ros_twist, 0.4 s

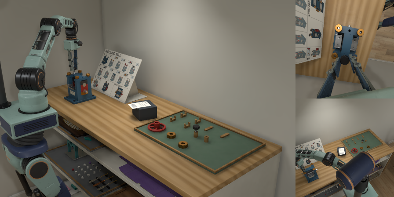R 490 466 209, -1 1 -100, -90 -44 0, 32. Base. Camera -519 -1542 830, 59 72 -36, 77 -63 -1

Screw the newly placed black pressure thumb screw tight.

twist: {linear: {x: 0.000, y: 0.000, z: 0.000}, angular: {x: 0.00, y: 0.00, z: -0.01}}
gripper: {position: 0.044}
cmd_vel: {linear: {x: 0.000, y: 0.000}, angular: {z: 0.000}}
